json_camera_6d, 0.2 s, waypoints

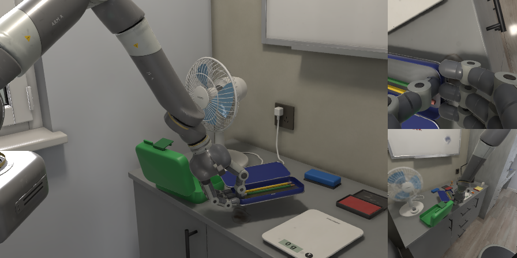R 102 194 1213, 45 82 35, -85 51 -9, 0, tips 0 -27 175, 30 -7 165, 0 -7 165, -30 -7 164. Camera 634, -4 -95 -31
{"arm": {"position": [0.102, 0.194, 1.213], "rotation": [0.250, 0.258, -0.933, -0.855, 0.511, -0.088], "gripper": 0.000, "thumb": [0.000, -0.027, 0.175], "index": [0.030, -0.007, 0.165], "middle": [0.000, -0.007, 0.165], "ring": [-0.030, -0.007, 0.164]}}

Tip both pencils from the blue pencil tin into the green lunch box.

{"arm": {"position": [0.093, 0.142, 1.222], "rotation": [0.214, 0.212, -0.953, -0.859, 0.505, -0.080], "gripper": 0.000, "thumb": [0.000, -0.007, 0.167], "index": [0.030, -0.013, 0.162], "middle": [0.000, -0.014, 0.160], "ring": [-0.030, -0.014, 0.160]}}
